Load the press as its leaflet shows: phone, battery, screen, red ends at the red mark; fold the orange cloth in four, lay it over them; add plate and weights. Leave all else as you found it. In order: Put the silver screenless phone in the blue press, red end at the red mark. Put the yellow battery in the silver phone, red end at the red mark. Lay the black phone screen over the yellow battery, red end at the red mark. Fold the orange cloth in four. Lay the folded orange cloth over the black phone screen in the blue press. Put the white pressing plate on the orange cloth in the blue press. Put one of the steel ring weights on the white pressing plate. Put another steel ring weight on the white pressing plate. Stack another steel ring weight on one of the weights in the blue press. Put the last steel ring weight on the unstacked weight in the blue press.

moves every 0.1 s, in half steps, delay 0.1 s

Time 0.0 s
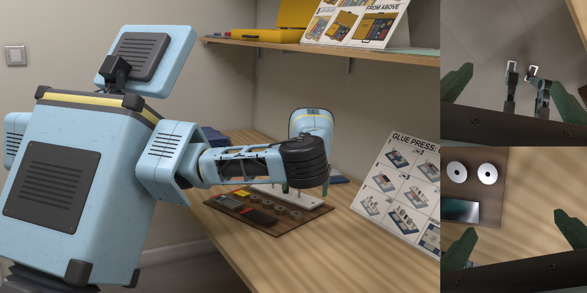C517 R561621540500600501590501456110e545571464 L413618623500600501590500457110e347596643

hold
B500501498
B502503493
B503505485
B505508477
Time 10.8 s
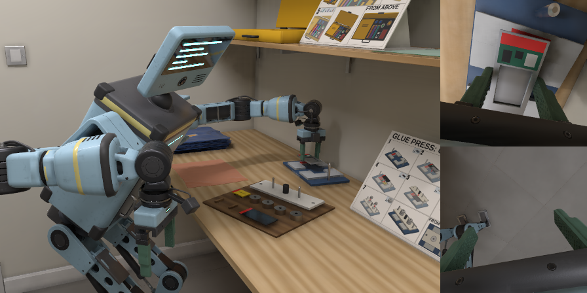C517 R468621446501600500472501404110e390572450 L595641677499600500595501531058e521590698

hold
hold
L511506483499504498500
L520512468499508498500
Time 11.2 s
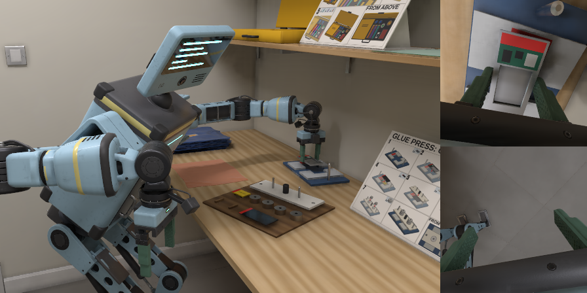C517 R468621446501600500472501404110e390571450 L595642676499600500595501531058e521589698

L520514466499508498500
L514512474499506498500
L508506487
hold
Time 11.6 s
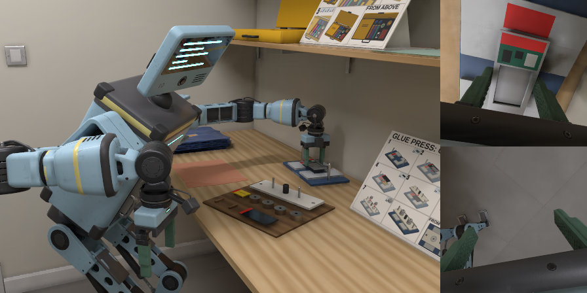C517 R468621446501600500472501404110e390571450 L598644670501600499597500526058e524590694

hold
hold
L500502500501500502500
L498508501503500508500
L497510499503500509500
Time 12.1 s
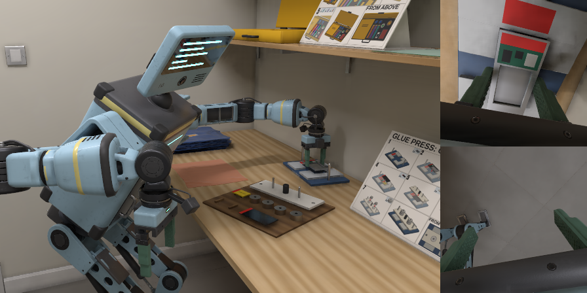C517 R468621446501600500472501404110e390571450 L599645670500600499597500526058e524591693

L497510499503500508500
L498510501
L499508498
L501502496
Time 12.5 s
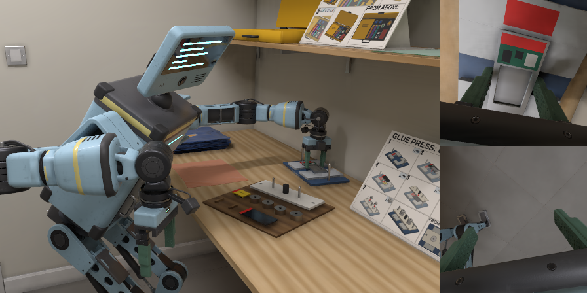C517 R468621446501600500472501404110e390571450 L598647670495600501597505526058e526591690

L501502496497500499500
L501504497495500498500
hold
L503502501
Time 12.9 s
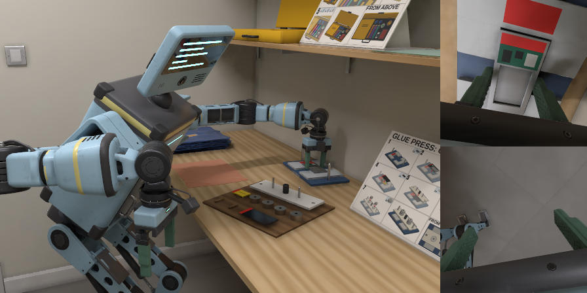C517 R468621446501600500472501404110e390571450 L598648669496600499597504526058e526592690

L504504501501500496500
L503506501501500491500
L500506500
L498508501
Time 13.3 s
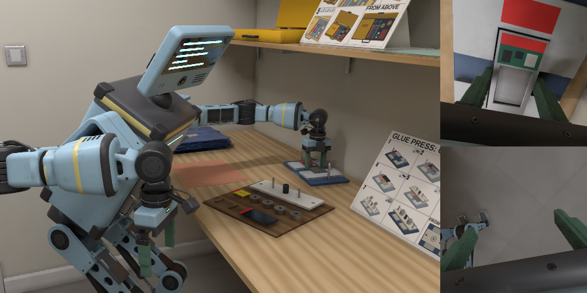C517 R468621446501600500472501404110e390571450 L599648669499600499597501526058e525592692

hold
L500502500500500500514
L500500500499500498512
hold
